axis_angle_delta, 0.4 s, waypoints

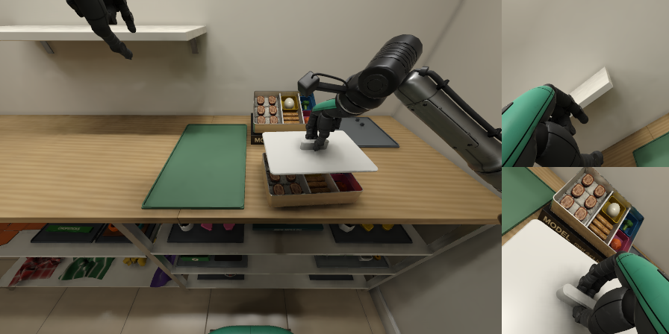R 520 -169 147, -1 1 -100, 100 5 -1, 11, tips 15 35 124, 23 61 125, 7 61 125, -10 42 56, -22 42 51. L 535 218 365, 59 1 -81, -81 0 -59, 26, tips 15 -19 125, 15 -75 125, 7 -43 74, -10 -41 66, -21 -39 60. Base. Head 0 34. Camera 155 0 398, 74 -1 -68, -1 -100 0

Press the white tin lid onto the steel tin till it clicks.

right position: -0.1 0.0 -4.8; rotation: 0.80 -0.27 0.53 0.4; gripper: 0.0; thumb: 0.2 2.1 -0.8; index: -0.2 -1.0 -0.4; middle: -0.1 -1.0 -0.5; ring: 0.0 0.0 0.1; little: 0.0 0.0 0.0
left position: -0.1 -0.1 0.0; gripper: 2.6; thumb: 0.0 0.0 0.0; index: 0.0 0.0 0.0; middle: 0.0 0.0 0.0; ring: 0.0 0.0 -0.1; little: 0.0 0.0 0.0
base: 0.0 0.0 0.0
head: 0.1 -0.1
